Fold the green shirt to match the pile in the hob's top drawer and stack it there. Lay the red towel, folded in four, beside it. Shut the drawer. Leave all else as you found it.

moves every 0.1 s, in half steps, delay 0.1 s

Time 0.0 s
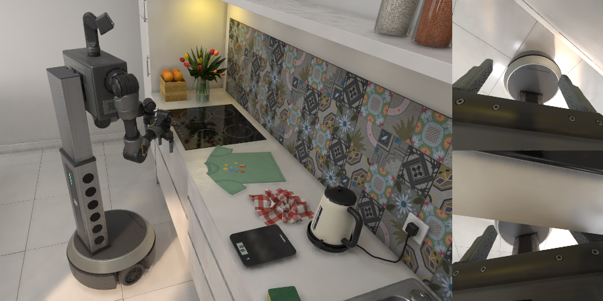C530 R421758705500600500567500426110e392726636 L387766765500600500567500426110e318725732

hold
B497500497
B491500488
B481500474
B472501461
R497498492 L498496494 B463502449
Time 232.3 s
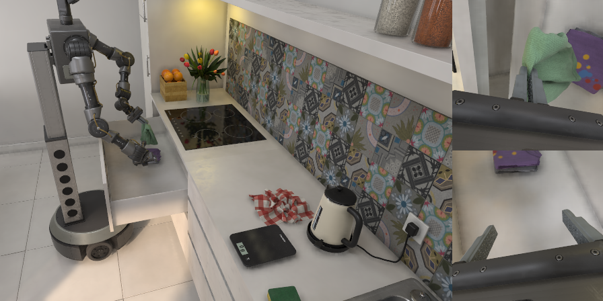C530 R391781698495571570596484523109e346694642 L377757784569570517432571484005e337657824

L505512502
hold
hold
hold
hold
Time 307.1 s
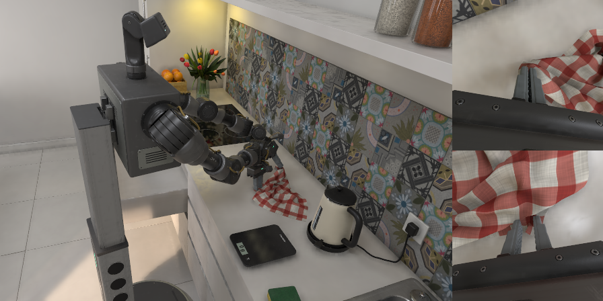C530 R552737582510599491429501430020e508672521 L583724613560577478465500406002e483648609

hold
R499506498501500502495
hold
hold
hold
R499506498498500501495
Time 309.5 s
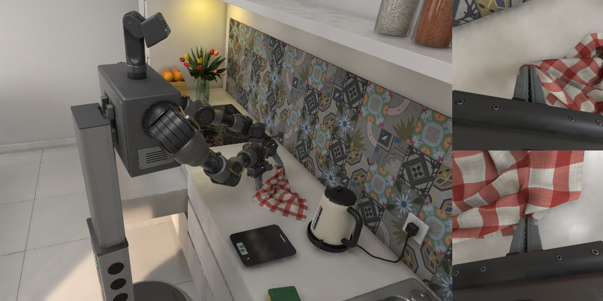C530 R553735580517598489433503425002e509674518 L583722614561577480468500405002e480654610

R520448480492472479500 L483462506497486497500e461552497
R523448483492470479500 L484460510499486496500
R527444486493470481500 L485460512499486498500
R526442488493470481500 L485458512499486498500
R527440488493470481500 L485454512499486496500
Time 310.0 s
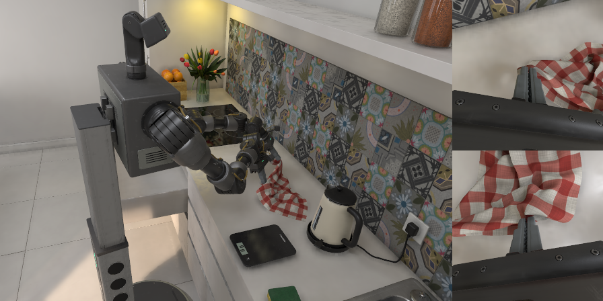C530 R558722576537592489454508411002e513677509 L579713615564576486479500402002e470667609

R526438488493470481500 L484454510500484496500
R526436490495470481500 L484450510500482496500
R527434492495472481500 L486448507500480494500
R532432495495472481500 L486444507499480492500
R533430498497472480500 L486442507501480491500
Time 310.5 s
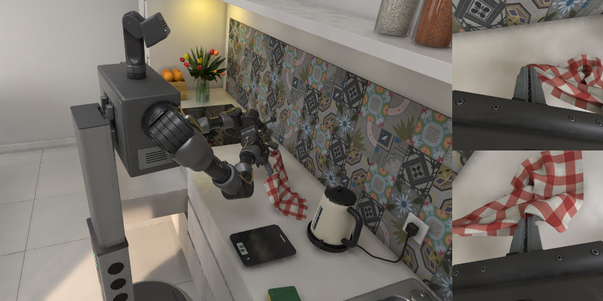C530 R565707574553585496479509403002e520676502 L575701618568573495493500400002e465673607

R534428500497472480500 L484438508501478491500
R533426503497472480500 L484436508501478491500
R536422506497472480500 L485436506501478491500
R534424507497472480500 L488434507501478491500
R535422508497472480500 L490434508501478491500
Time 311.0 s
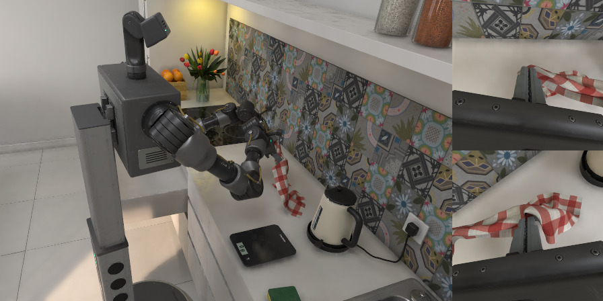C530 R573690574566575508504507400002e527672497 L571686620573568508511500401002e462677605

R531426510498476482500 L493434509501480491500
R531426510498478484500 L495434508501480491500
R528428511500480487500 L496434508502482493500
R528428513502480489500 L496432508504484492500
R526428514502482489500 L498432505504484492500
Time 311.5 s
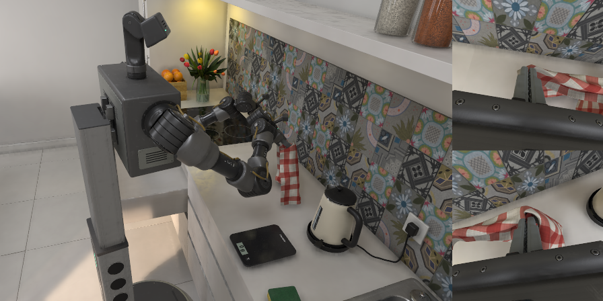C530 R581671576573565520525503403002e533667496 L569670621575563521528499404002e462675608

R528428513502482489500 L496430508504484492500
R527426516502482489500 L498430505504484492500
R527428516502482489500 L498430507504484492500
R525432516500482489500 L498434505504484492500
R523440515501484491500 L498440505502486493500
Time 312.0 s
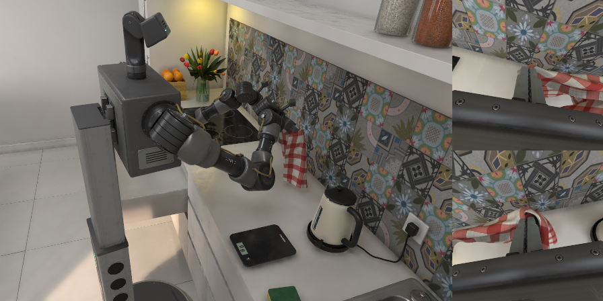C530 R587654580575558533539502408002e536662498 L569653623575557533540500409002e466668616

R517452511502488493500 L499452503502490495500
R512464508502492493500e508480510 L501464502501492497500
R508480504 L500482500501494497500
L500492500
hold
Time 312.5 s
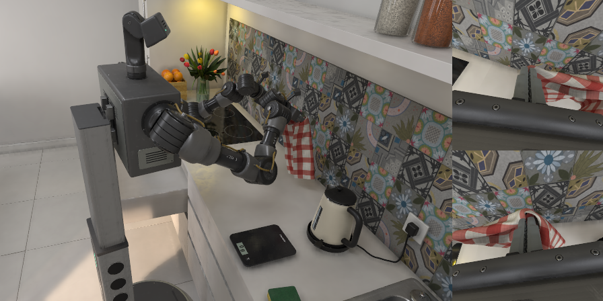C530 R591643582575553540547499412002e538658501 L569643623574553540548500412002e469661621

R498500501
hold
hold
hold
hold
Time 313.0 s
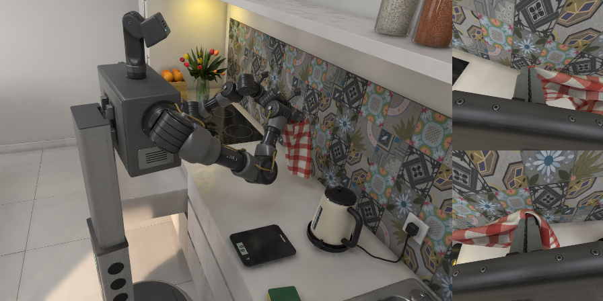C530 R591643582575553540547500412002e538658502 L569643624574553541548499412002e469661621

hold
hold
hold
hold
hold
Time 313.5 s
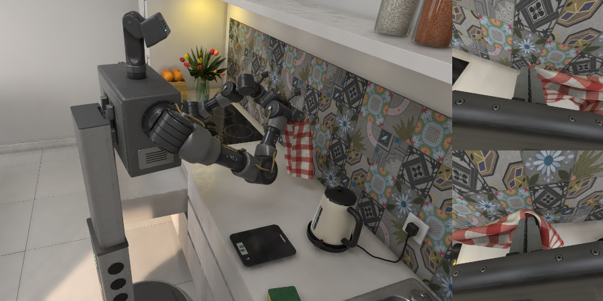C530 R591643582575553540547500412002e538658502 L569643624574553541548499412002e469661621

hold
hold
hold
hold
hold
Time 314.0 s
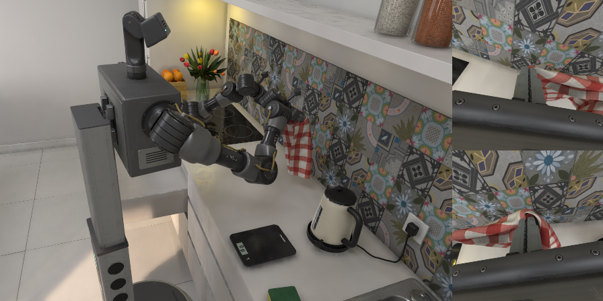C530 R591643582575553540547500412002e538658502 L569643624574553541548499412002e469661621

hold
hold
hold
hold
hold
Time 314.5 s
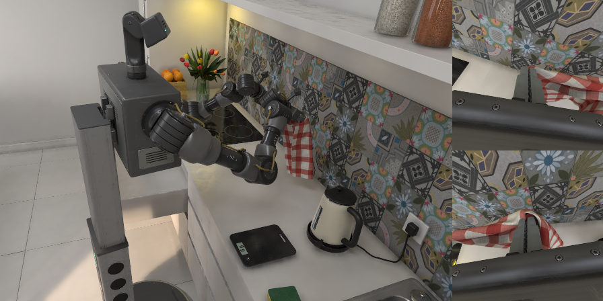C530 R591643582575553540547500412002e538658502 L569643624574553541548499412002e469661621

hold
hold
hold
hold
hold
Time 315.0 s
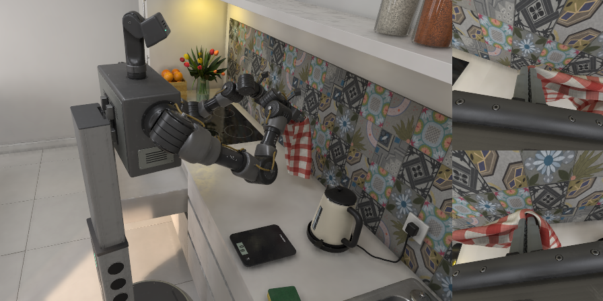C530 R591643582575553540547500412002e538658502 L569643624574553541548499412002e469661621

hold
hold
hold
hold
hold
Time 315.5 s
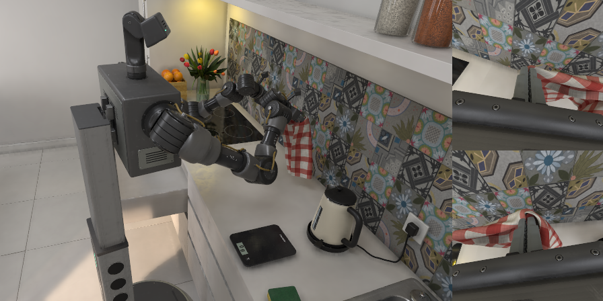C530 R591643582575553540547500412002e538658502 L569643624574553541548499412002e469661621

hold
hold
R497516499499498503500 L497510497501500502500
R492534496 L492522496499500503500
R487558494496498506500 L486538492498500505500
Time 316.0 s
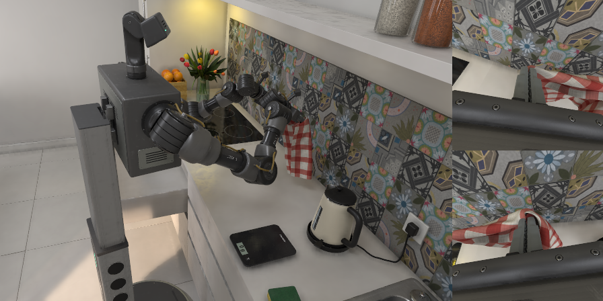C530 R591645582574554540548500412002e537658501 L568644623574553541548500412002e469661621

R481568490496500508500 L483546489498500505500
R477574489495500510500 L480550486498500505500
R474572486496500508500 L476550487498500505500
R471568485495498508500 L473552484496502508500
R470566483495498508500 L470554483496500508500
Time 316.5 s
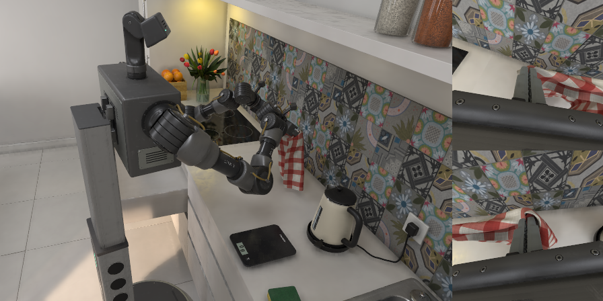C530 R586662580570560538548500412002e534666496 L564655621572557539548500412002e464666621

R466560483495500510500 L465554479495500510500
R461560480493500511500 L460556478493500511500
R456556478494500513500 L454556474492500512500
R452554473492500514500 L450554474494498513500
R449550472493500511500 L447554473494500513500
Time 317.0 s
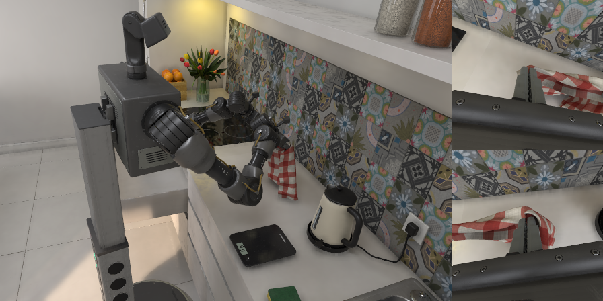C530 R577676575564568536549500413002e525675493 L554669615567565536548500412002e457675618

R449550472493500511500 L445554471494500513500
R451550471493500511500 L445558471493500511500
R449550472492500514500 L447556471494500513500
R449550472492500514500e437532504 L447556471492500514500
R452550473490500514500e438530506 L447556471491500516500
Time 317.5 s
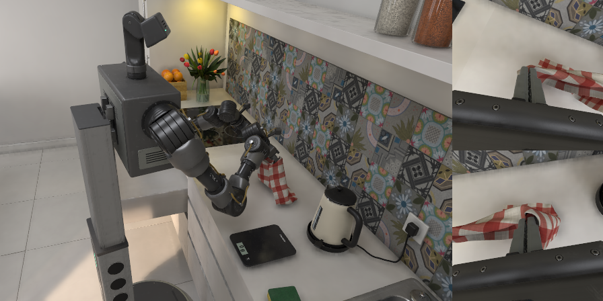C530 R565689568557576532549500413002e512686492 L541682608560573532547500412002e448683614

R452550473490500514500e440526505 L447556473491498516500
R452550473491500516500e442526504 L449556472491498516500
R452550473491500516500 L449554472491500516500
R452550473491500516500 L447554471492500518500
R452548473489500517500 L447554471492500518500
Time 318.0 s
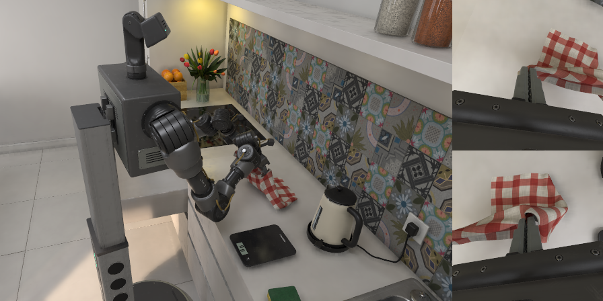C530 R553701561546585526549500413002e497692492 L529696602549583526548500412002e439690607

R452548475489500517500 L449552472491500516500
R455544476491500516500 L452550473491500516500
R460540478492500514500 L455544476492500514500
R470530481493500511500 L463536482496500512500
R478522487495500508500 L474526486496500508500
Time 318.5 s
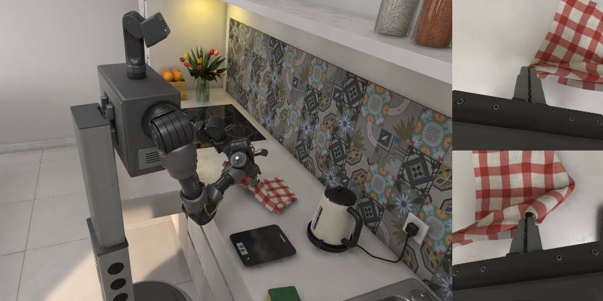C530 R542712556535592520549500413002e485696492 L517708595538590521548500412002e430695600

R487512494
hold
L500500500
hold
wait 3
R500502500 L500502500
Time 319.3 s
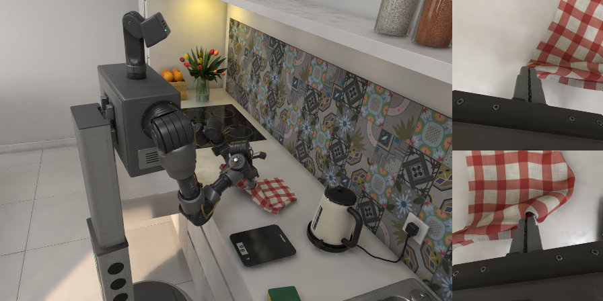C530 R540714554533593518549500413002e483696491 L514710594536591520548500412002e428696599

R495510498499500503500 L494508496499500503500e494502489
R489522493498500505500 L486516492e487504488
R483534489495500508500 L478526487498498505500e481506490
R480544486493500511500 L474532486498498505500
R478550487494500513500 L473536484496498506500
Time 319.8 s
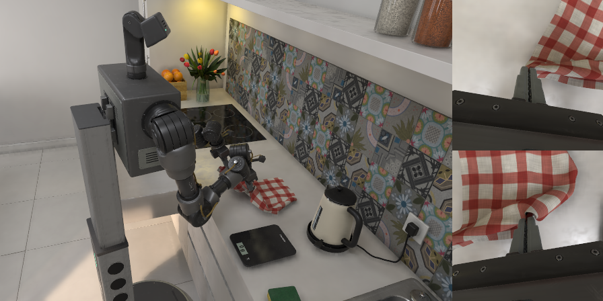C530 R538718553529594516548500412002e482697490 L512714592534592519548500412002e426697597

R478550487494500513500 L475536486496500508500
R478550487492500514500 L475536484493500511500
R477550485491500516500 L475534484492500514500
R478546487491500516500 L478530487490500514500
R481540488491500516500 L479528491493500515500
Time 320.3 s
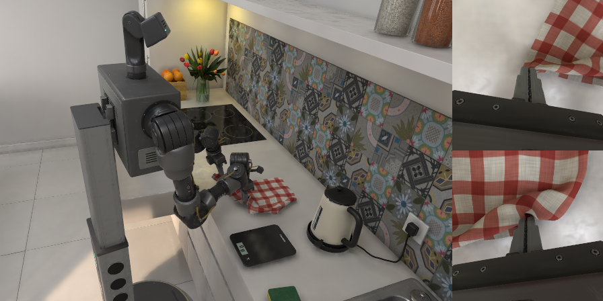C530 R533731550517598510548500412002e478698489 L506722588526596514548500412002e420699593

R486532490493500511500 L485522493494500513500
R489524493495500508500 L489516493495500510500
R494512496498500505500 L494508496
R497504497
R499500498
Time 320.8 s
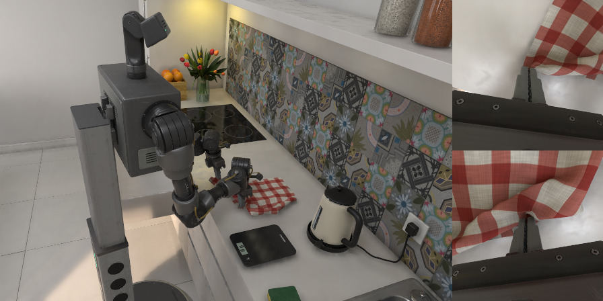C530 R530737548509599505548500412002e477698490 L503727587518598510548500412002e420699587

hold
hold
R502500499502500493500
R502500499506500487500
R500502500510498481500
R498502501512498481500
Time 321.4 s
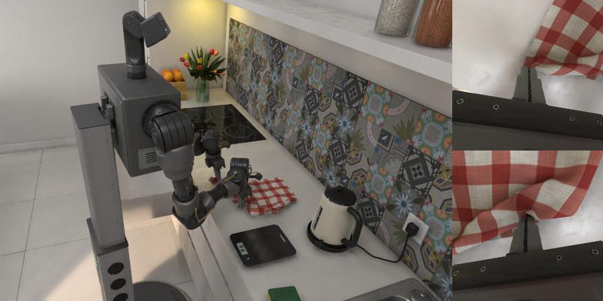C530 R530737548514599507548499412002e477698487 L503727587518598510548500412002e420699587

R500502500512500481500
R499502498509500484514
R500502500505500492510
hold
hold
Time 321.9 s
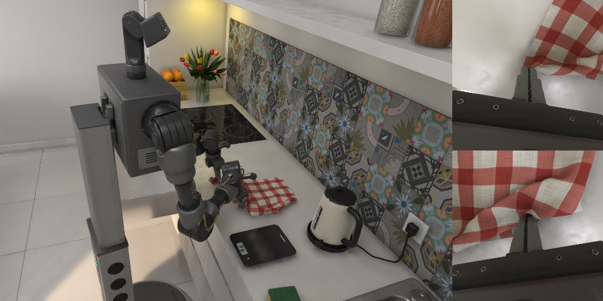C530 R530737548527595514548499412002e484699473 L503726587518598510548500412002e420699588

hold
hold
R500502500
hold
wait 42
R500502500500500500510
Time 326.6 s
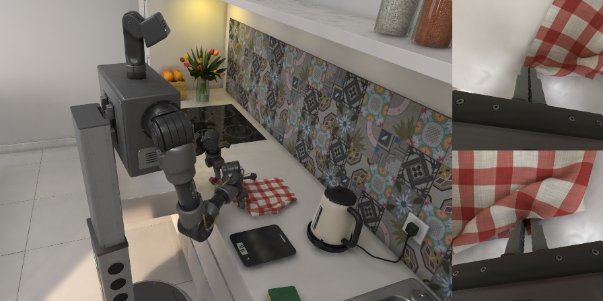C530 R530737548527595515548500412012e483699474 L503726587518598510548500412002e420699588

hold
hold
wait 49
R493504494
R487504488
R479504482
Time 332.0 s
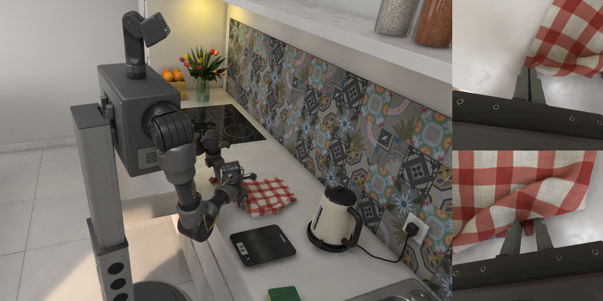C530 R530737548527595515548500412022e483699473 L503726587518598510548500412002e420699588

R473504478
R469504475
R469504473
R469504475
R468504476
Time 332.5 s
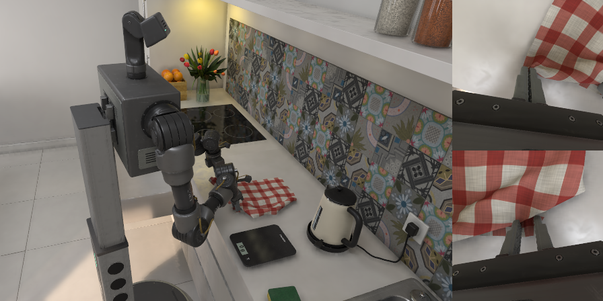C530 R523737543527595515548500412022e479700467 L503726587518598510548500412002e420699588

R470504477
R473504480
R479504484
R485504488
R493504492
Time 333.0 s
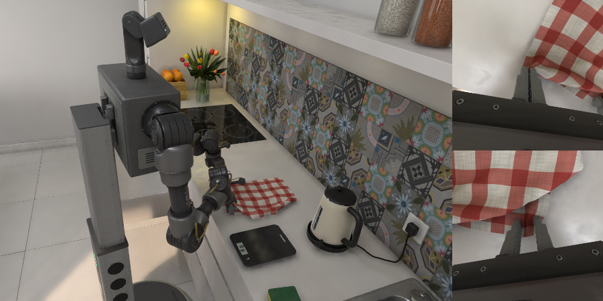C530 R517737538527595515548500412022e475700461 L503726587518598510548500412002e420699588

hold
hold
R499504498
hold
R499504498498498501492
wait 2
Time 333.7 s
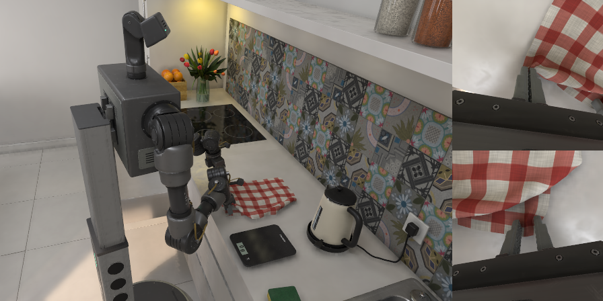C530 R516737537527595515549500413018e475701460 L503726587518598510548500412002e420699588

hold
R502504499500502500496
hold
hold
hold
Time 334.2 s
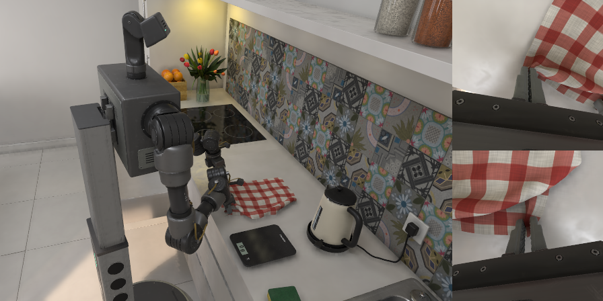C530 R516737537527595515548500412010e475700460 L503726587518598510548500412002e420699588

R500504500500500500497
hold
hold
hold
R501504497498500501495
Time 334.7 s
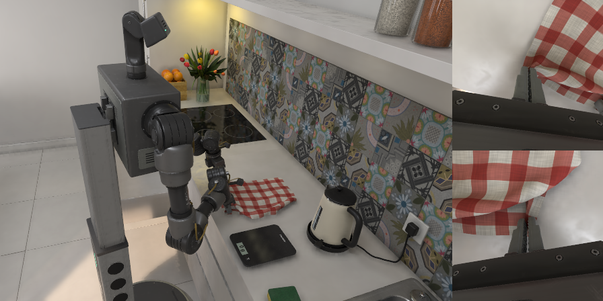C530 R516737537527595515548500412005e475700460 L503726587518598510548500412002e420699588

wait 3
L500500500
hold
hold
L493502505
L488506507
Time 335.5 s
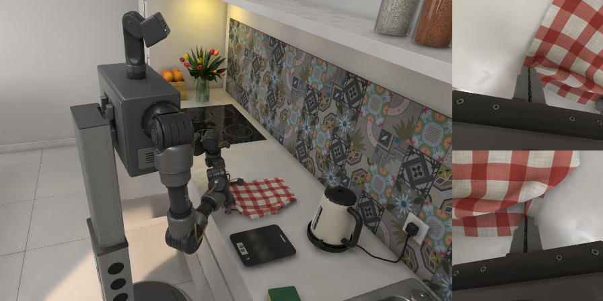C530 R516737537527595515548500412002e475700460 L503726587518598510548500412002e420699588

L481514511499498503500
L480520516498498505500
L485526516
L495530515499500503500
L505528513
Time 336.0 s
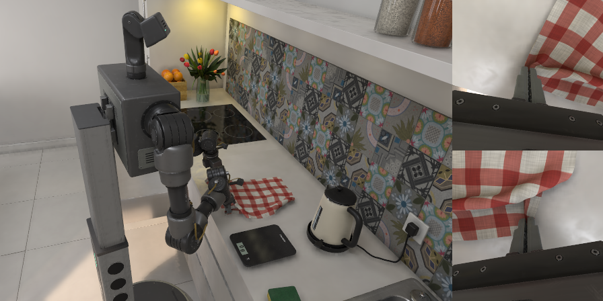C530 R516737537527595515548500412002e475700460 L499730590516598509549500413002e416700587

L512524515
R502504499 L513516512
L510512509
hold
hold
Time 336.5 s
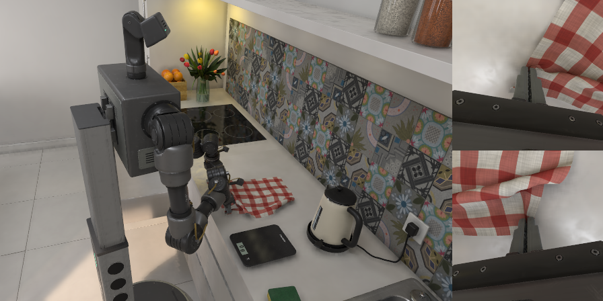C530 R516737537527595515548500412002e475700460 L501735593515598508548500413002e417700587

hold
L500502500500500500514
hold
hold
hold
L501498502500500500520
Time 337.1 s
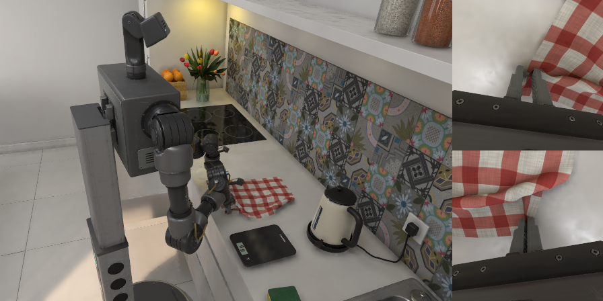C530 R516737537527595515548500412002e475700460 L501736593515598508548500413016e417700587

L501496502
L500492500
L499488498
L497484499
L490484497
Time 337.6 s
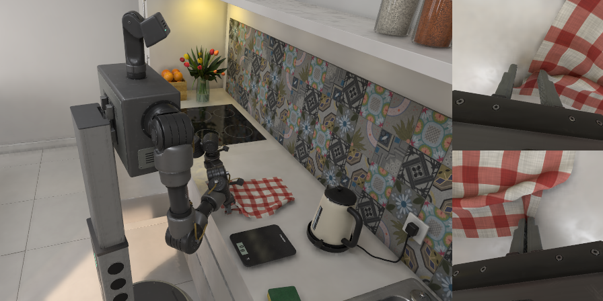C530 R516737537527595515548500412002e475700460 L500734593516598508548500412036e417700587

L483486494
L477492489
L474498488
L477502489
L482502492
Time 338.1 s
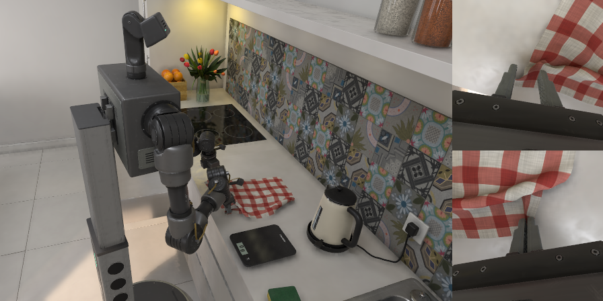C530 R516737537527595515548500412002e475700460 L496732591516598508549500413036e414700587

L490500495
hold
hold
hold
L500502494
L498506488
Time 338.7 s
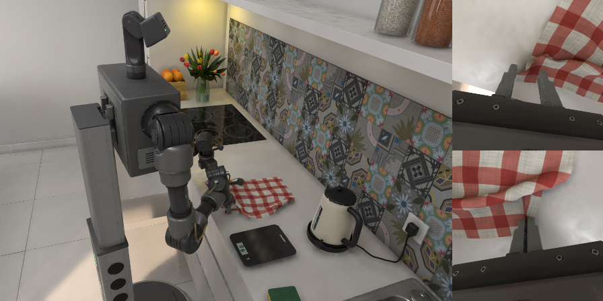C530 R516737537527595515548500412002e475700460 L494732590515598508548500413036e411701587

L496510482500498500500
L496514482
L499518485502496499500
L499522492
L501520497
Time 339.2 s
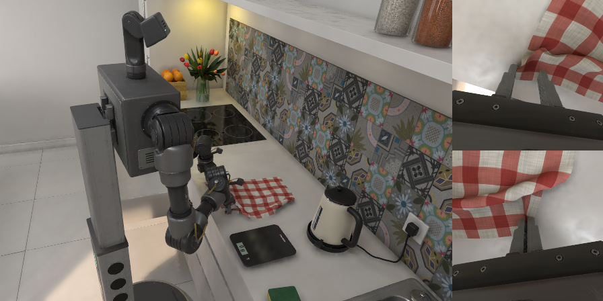C530 R516737537527595515548500412002e475700460 L493735586516598510550501413036e410701588

L499518498
L502510499499500498500
L500504500
hold
hold
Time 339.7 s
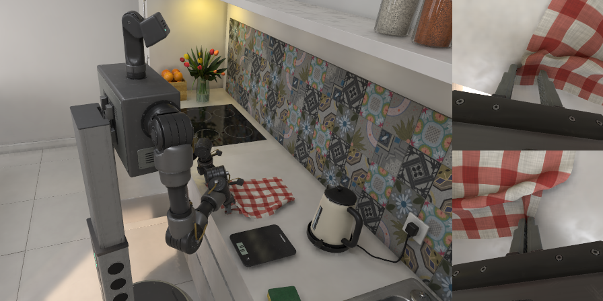C530 R516737537527595515548500412002e475700460 L493737586516598510550500414036e409700589

L500504500500500500493
hold
hold
hold
L500504500501500502496
hold
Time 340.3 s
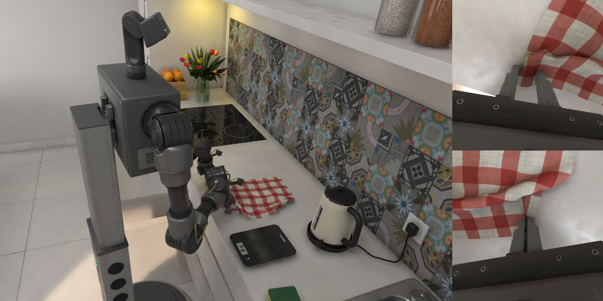C530 R516737537527595515548500412002e475700460 L493737586517598510550500414025e409700589

hold
hold
L500504500498500501494
hold
hold
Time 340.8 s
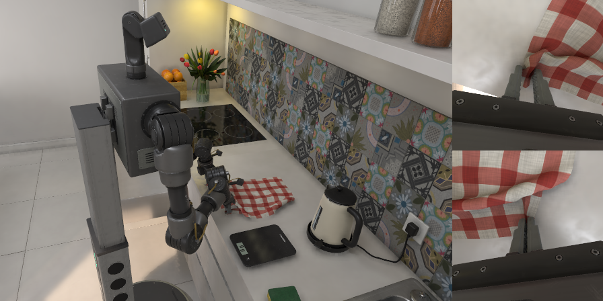C530 R516737537527595515548500412002e475700460 L493737586516598509550500414019e409700589

hold
L501504502500500500495
hold
hold
hold
L500504500500500500495
